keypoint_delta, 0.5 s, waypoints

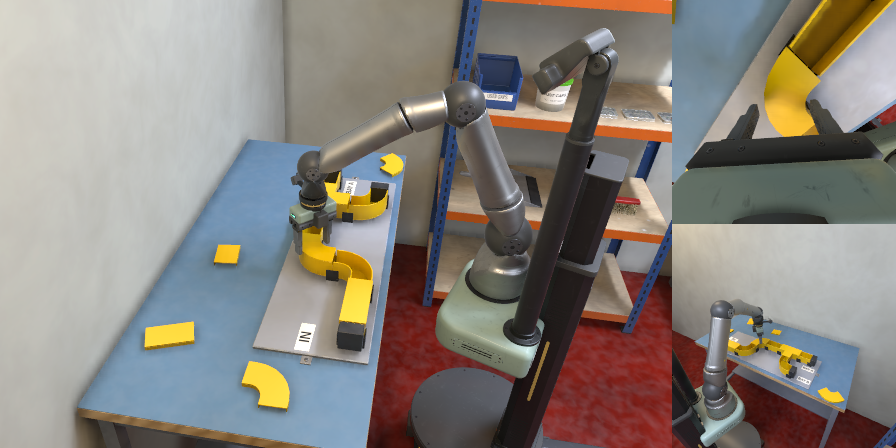R -33 894 1182, 0 100 0, 81 0 58, 74. Base. Camera 980, 2 58 82, 100 -3 0

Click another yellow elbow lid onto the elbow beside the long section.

R483475418498501499506499504 B500500500
